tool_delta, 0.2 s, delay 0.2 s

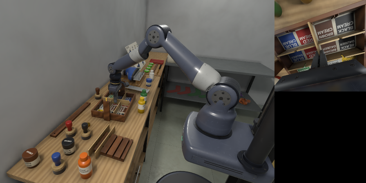R -117 513 874, 0 100 0, -21 0 -98, 3. Base. Camera 564, 2 45 89, 100 -5 0

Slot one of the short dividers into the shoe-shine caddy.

R500499511500500500497 B500500500
